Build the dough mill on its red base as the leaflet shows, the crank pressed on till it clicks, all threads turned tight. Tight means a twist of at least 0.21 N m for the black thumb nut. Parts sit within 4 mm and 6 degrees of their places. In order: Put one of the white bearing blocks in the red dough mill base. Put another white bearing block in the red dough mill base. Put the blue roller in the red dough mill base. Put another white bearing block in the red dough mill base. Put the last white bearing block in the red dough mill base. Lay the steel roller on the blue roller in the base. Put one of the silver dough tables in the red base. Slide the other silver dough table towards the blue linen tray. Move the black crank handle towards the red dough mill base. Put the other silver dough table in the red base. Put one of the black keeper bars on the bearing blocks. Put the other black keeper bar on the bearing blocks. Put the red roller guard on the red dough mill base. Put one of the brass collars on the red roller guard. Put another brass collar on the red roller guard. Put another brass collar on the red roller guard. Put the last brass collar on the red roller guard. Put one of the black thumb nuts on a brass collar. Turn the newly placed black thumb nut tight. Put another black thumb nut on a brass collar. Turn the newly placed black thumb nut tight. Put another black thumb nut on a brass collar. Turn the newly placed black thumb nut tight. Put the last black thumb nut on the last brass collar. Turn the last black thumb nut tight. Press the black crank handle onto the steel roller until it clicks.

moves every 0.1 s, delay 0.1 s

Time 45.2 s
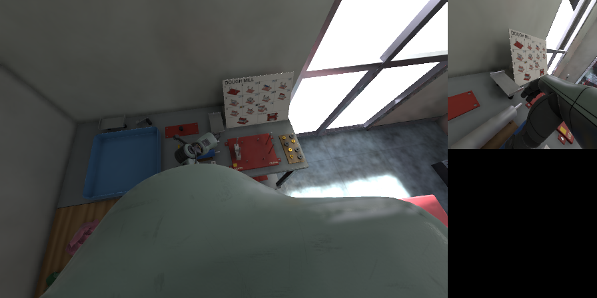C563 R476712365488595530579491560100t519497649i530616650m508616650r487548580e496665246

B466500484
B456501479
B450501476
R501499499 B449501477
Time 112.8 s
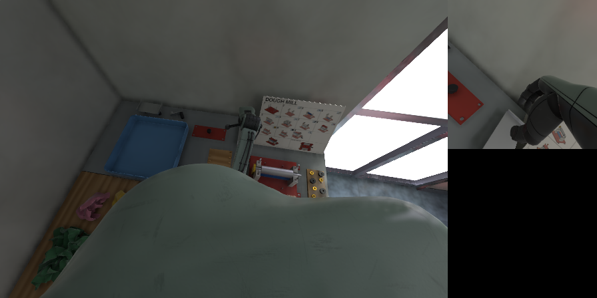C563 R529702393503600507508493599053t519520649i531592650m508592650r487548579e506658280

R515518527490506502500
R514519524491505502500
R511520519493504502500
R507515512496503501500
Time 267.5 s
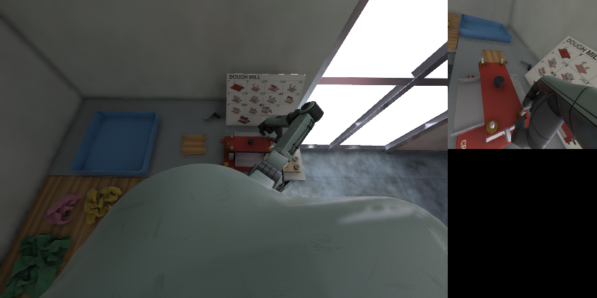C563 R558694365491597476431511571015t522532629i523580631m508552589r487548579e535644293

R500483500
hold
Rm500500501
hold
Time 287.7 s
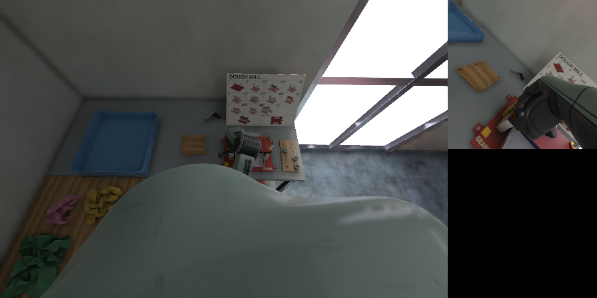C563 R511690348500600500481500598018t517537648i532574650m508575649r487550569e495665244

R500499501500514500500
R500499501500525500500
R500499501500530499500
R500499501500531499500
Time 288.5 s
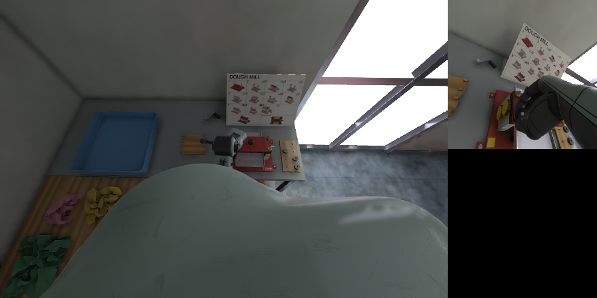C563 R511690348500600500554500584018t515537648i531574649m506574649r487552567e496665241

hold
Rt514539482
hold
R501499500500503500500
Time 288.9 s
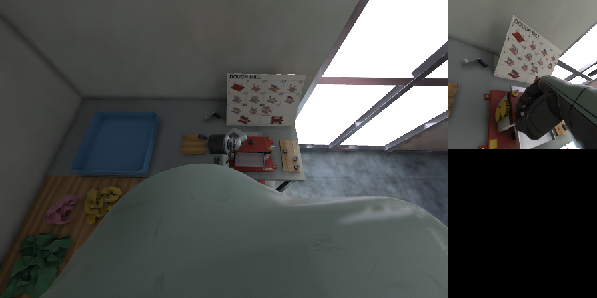C563 R511690349500600500559500581018t515537648i531574649m506574649r487552567e496665241

R501499500500516500500
R501499500499530500500
R501500500499537500500
R501499500499539500500
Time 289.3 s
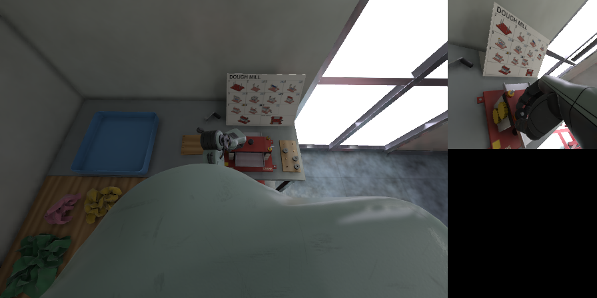C563 R511690349500600501588500548018t513537647i531573649m506574649r487552567e496665249

R501499499499528500500t517540482
hold
R501499500499503500500
hold
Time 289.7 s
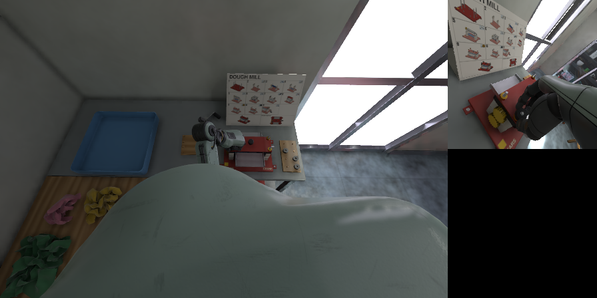C563 R511690349500600501595499533017t513537647i531573649m506573649r487552567e495664255

Rt517535486i496482493m501485493
Rt508515497i498493498m501494498
Rt500499500i500501500m499500500
Rm499500500
Ri500501500m499501500
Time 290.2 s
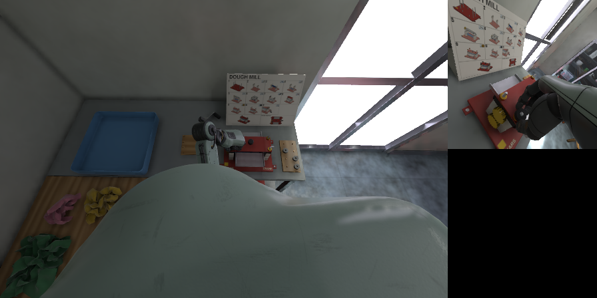C563 R511690349500600500595500532021t512534648i532574650m506574649r487552567e495664255

Rt501501500i500501500
Rt501499500i500502500m500502500
Rt503495500i500506500m501506500r500499502
Rt506492500i499510500m501509500r500498507
Rt506494500i499507500m502507500r500497508
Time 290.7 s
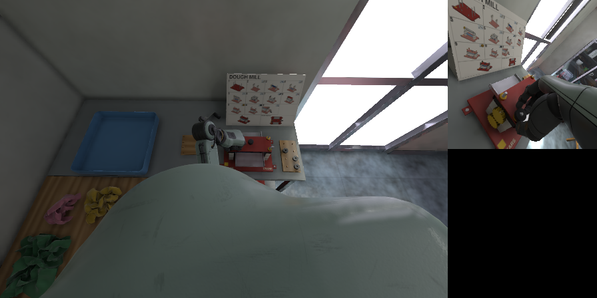C563 R511689349500600500595500532029t514531648i532579650m506579649r487551568e495664256

Rt504498501r500498508
Rr500499506
hold
Rt501501500
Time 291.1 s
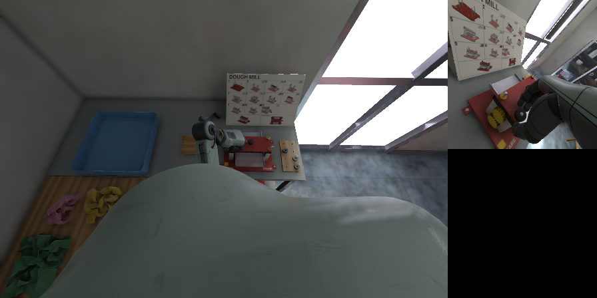C563 R511690349500600500595500532038t519527649i531584650m508584649r487548578e495664256

hold
hold
R500500500500499500500
R500500500500486500500
R500500500500469500500
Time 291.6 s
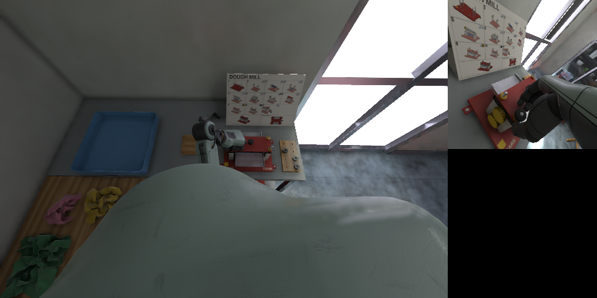C563 R511690349500600500592500540037t519528648i531584650m508584649r487548579e495664253

R500500499500462500500
R500499498501464501500
R500499499501466501500
R500500500501467500500
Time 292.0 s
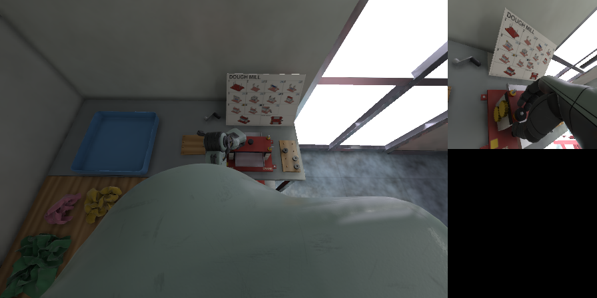C563 R511690349500600499552501586037t519528648i531584650m508584649r487548579e496665242

R500500500501468500500
R501500500501469500500
R501500500501470500500
R500500500500469501500
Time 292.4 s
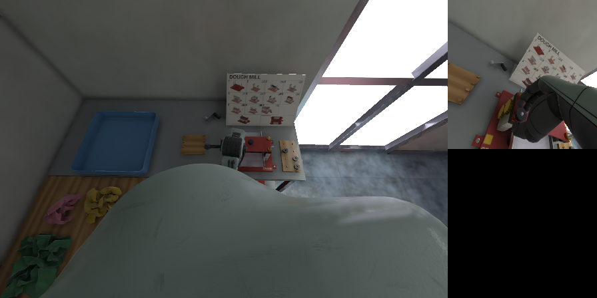C563 R511690349501600500512500599037t519528648i531584650m508584649r487548579e495665240

R500500500500469501500
R501499501500468500500
R500500500500466500500
R500500500500464501500
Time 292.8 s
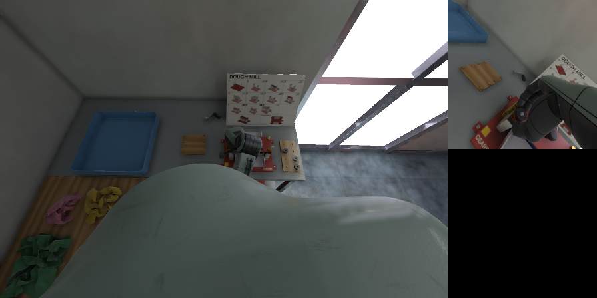C563 R511690349501600500463500593037t519528648i531584650m508584649r487548579e497665248

R501500500499460501500
R501500500499456500500
R501499501499463500500
R500499501499482501500
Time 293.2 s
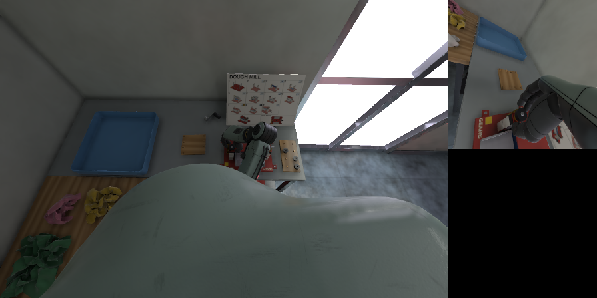C563 R511690348500600501417500555037t519528648i531584650m508584649r487548579e504663263

hold
R499500499499500500500
R500499499
R500500500500500500500
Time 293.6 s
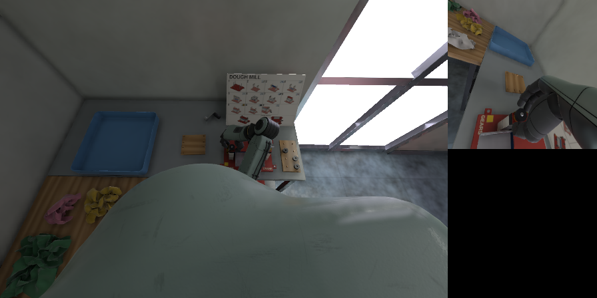C563 R511689349500600500415500552037t519528648i531584650m508584649r487548579e505662265

hold
Rt500503500i500498500m500498500
Rt500506500i500494500m500494500
Rt500509500i500491500m500491500
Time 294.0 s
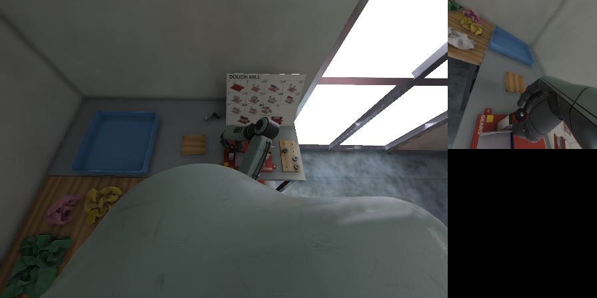C563 R511690349500600500415500552032t520531648i531582650m508582649r487548579e505662265

Rt500510500i500490500m500490500
Rt500502500i499500500m501500500
Rt501516495i499496498m500496497r500500498
Rt503531487i498488495m499488493r500500496
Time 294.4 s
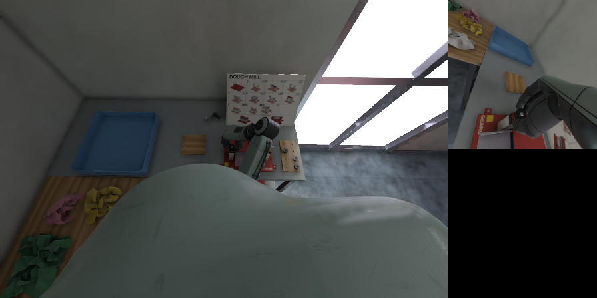C563 R511690348500600500415500552022t520535649i530577650m508577649r487548579e505662265

Rt505538483i498483494m499483492
R499499501500509500500r500500496
R499499501500527500500t505537484i497481494m499482493r500500497
R499499501500539499500r500500497
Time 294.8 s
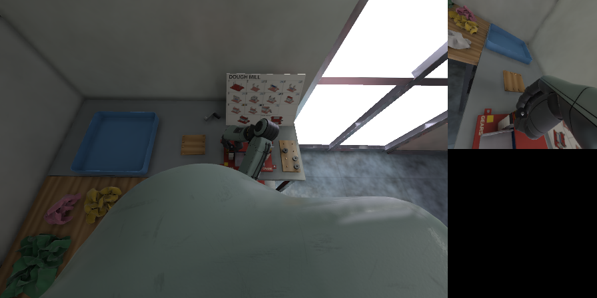C563 R511690348499600499426500567018t516538648i531575649m508576649r487549574e502663260

R499499502501541499500i497482494m499481492r500501497
R501500502501539499500t513538484r500501497
R502499502501535500500
R502499502501522499500t520538484i497487495m499479491r500501497
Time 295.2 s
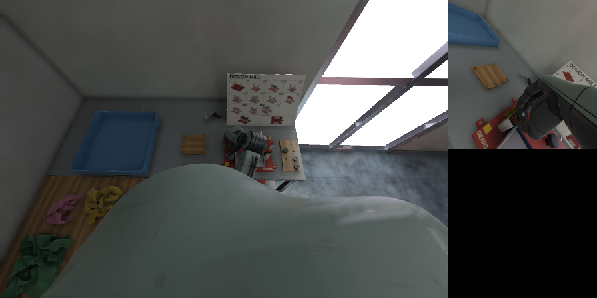C563 R511690348499600499473500596016t508539647i532572649m508576649r487549570e496665246

R501499501501508499500
Rt522538484i496486494m499481491r500501498
hold
R500499501500503500500t523538483i496485494r499501499
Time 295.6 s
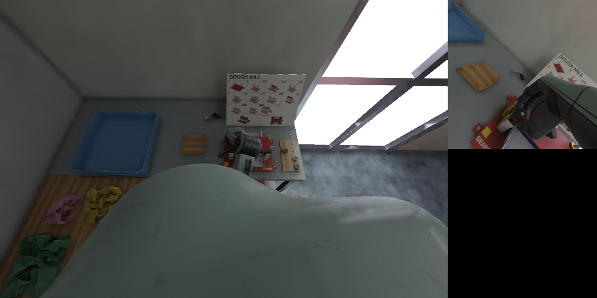C563 R511690348500600500480500598016t509539647i532572649m509575649r487551568e496665244

R500499501500515500500
R500499501500526499500t524539483r500501500
R501499501500531499500
R502499501500532500500
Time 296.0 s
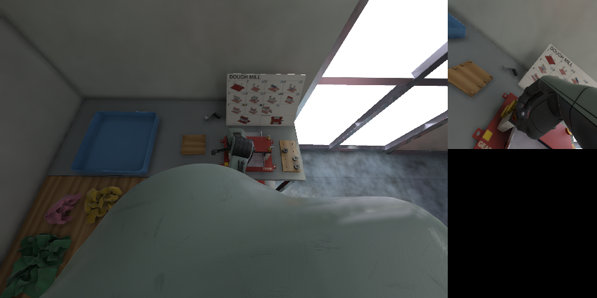C563 R511690348500600500511500599017t514538647i532572649m509577649r486552567e495665240

R502499501500525500500t520538482i495485494m498479490
R503499501500513499500
R503499501
Rt521539482
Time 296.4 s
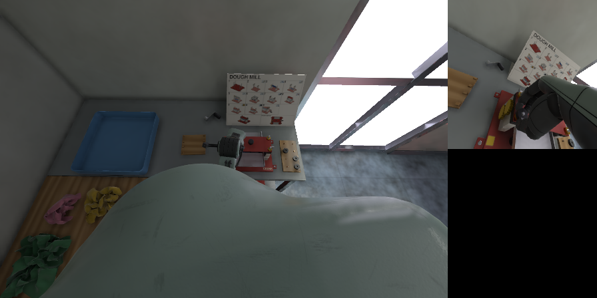C563 R510690348500600500531500595017t514538647i531572649m507577649r486552567e496664239

hold
Rt512521493i498492497m500489495
Rt499500500i500499500m500499500
Rt500499500i500501500m500501500
hold
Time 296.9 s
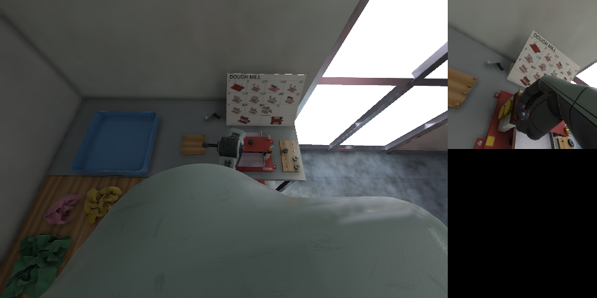C563 R510690349500600500532500595020t512535648i532572649m507577650r486552567e496664239

Rt502501500i499501500m500501500
Rt501501499i499500499m500502500
Rt500497499i500504499m500505500r500500501
Rt503492500i500509500m501508500r500498505
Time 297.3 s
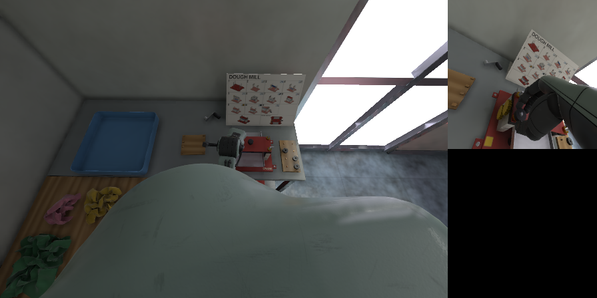C563 R511689349500600500533500594027t514533647i531577648m507581649r486552568e495664239

Rt505492501i499511501m501506500r500497508
Rt504496501i499505501m501502500r500497508
Rt502500501i500501501r500499506
R499500500r500500504
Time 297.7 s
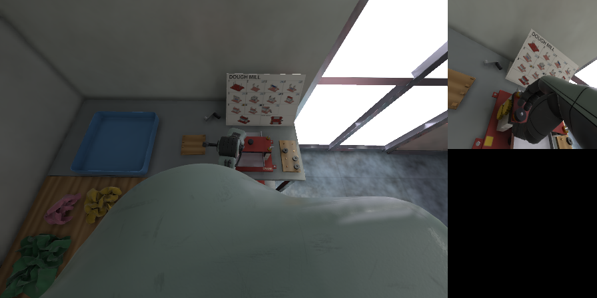C563 R511689349500600500533500594038t519527649i531585650m508585649r487548577e495664239

R500494500t501501500
R502482500r500500502
R510473501500496500500
R524471503500491500500
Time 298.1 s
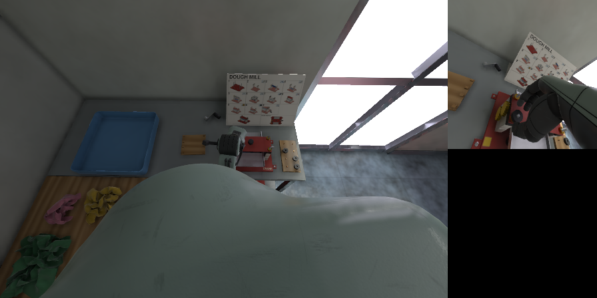C563 R513683349500600500531500595037t519528649i531584650m508585649r487548580e496665243

R535477504500487500500
R540488505500485500500
R542496505499485500500
R545500505499484500500
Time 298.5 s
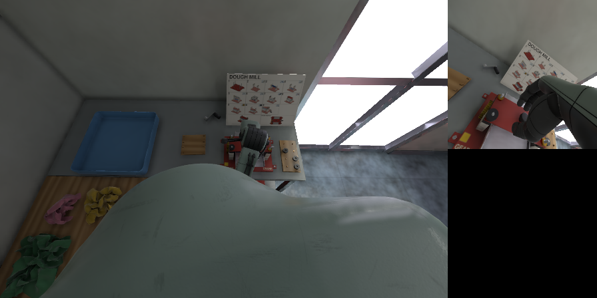C563 R529676351500600500509500600037t519528649i531584650m508585649r487548580e500664254

R550504505500482500500
R554508506500480500500
R556509506500479500500
R556510506500480499500
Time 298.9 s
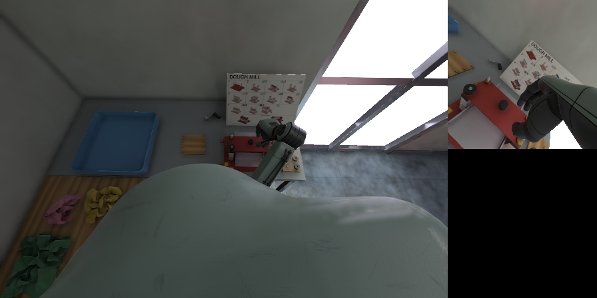C563 R553679353499600500479500598037t519528649i531584650m508585649r487549580e514661267

R551513506500481499500
R546515505500483499500
R541517504500485499500
R535522504500487499500
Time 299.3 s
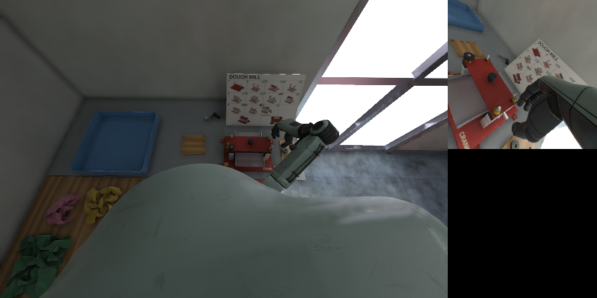C563 R574686355499600500453500588037t519528649i531584650m508585649r487549580e531653276

R531526503500489499500
R528529503500490499500
R522534502500492499500
R516539502501494499500
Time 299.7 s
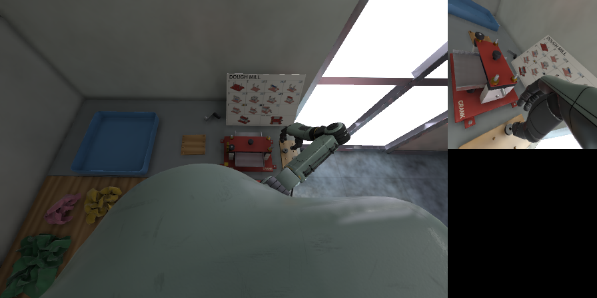C563 R586699356499600499440500580037t519528649i531584650m508585649r487549580e542646282

R510536501501496499500
R505528500
R501516500500500499500
hold
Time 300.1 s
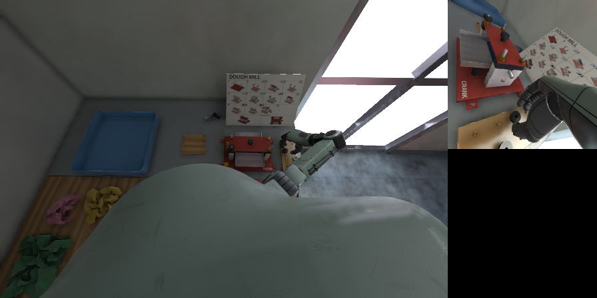C563 R589712357499600500437500577037t519528649i531584650m508585649r487548580e545643284

hold
R498502503
R497506505
R498513504
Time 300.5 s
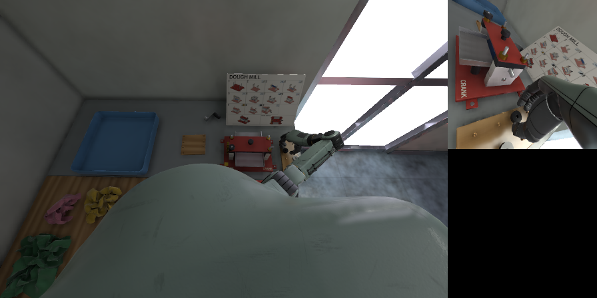C563 R588714358500600500437500578037t519528649i531584650m508585649r487548580e545643285

R499517501
R500512500
hold
hold
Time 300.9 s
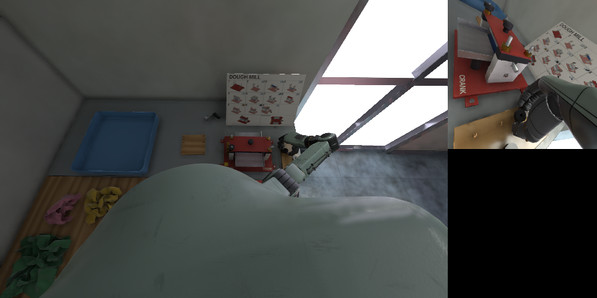C563 R588718358500600500437500578037t519528649i531584650m508585649r487548580e546642286

hold
Rt500501500i500498500m500499500
Rt500505500i500494500m500496500
Rt500508500m500492500
Rt500504500i500494500m500496500
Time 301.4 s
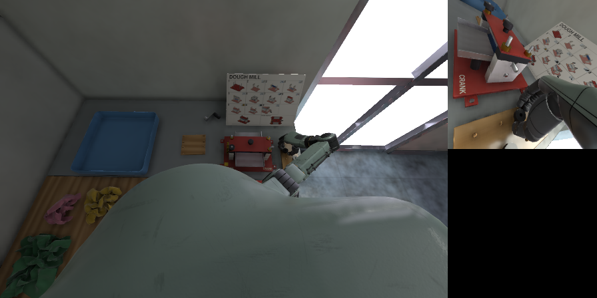C563 R588718358500600500437500578029t519532649i531579650m508580649r487548580e546642285

Rt500504500i500495500m500496500
Rt500499500i500499500m500501500
Rt501506499i499497499m500498500r500500498
Rt501510497i499496498m500496498r500500496
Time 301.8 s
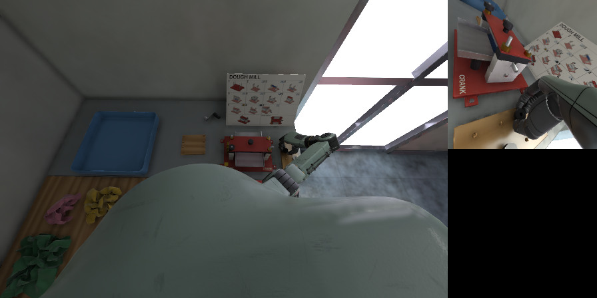C563 R588718358500600500437500578024t519534649i531577650m508578649r487549579e546642285

R500498500t501508498m500497499
R500491500t500508498i499494499m500496499r500500496
R499481500t500509498i499493499m500496499r500500497
R497467500t501511497i499492498m500495498r500500497
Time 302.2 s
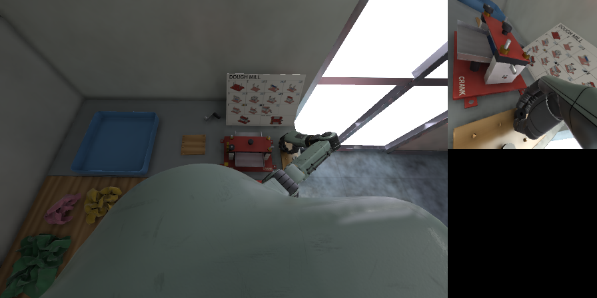C563 R588714358500600500437500578021t519536648i531576650m508576649r487549574e545643285

R493456500500499500500t501513497r500501497
R485451501500498500500t502515496i499492497m500494498r500501497
R476450502500497501500t502518495i499491497m500493498r500501497
R464455503499495501500t502517495r500501497
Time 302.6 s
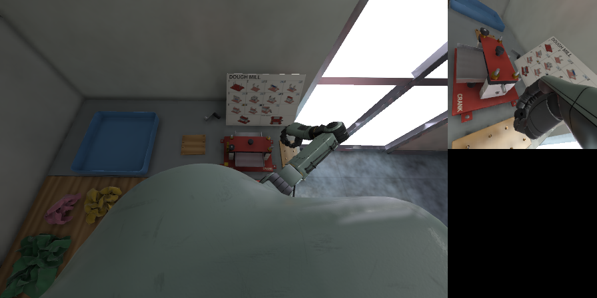C563 R582693359501600501435500576020t519537648i531576650m508576649r487550571e540647283

R453462504499494501500t502517495i498490497
R443472505499493501500r500501498
R438481505499492501500
R436489505500491501500
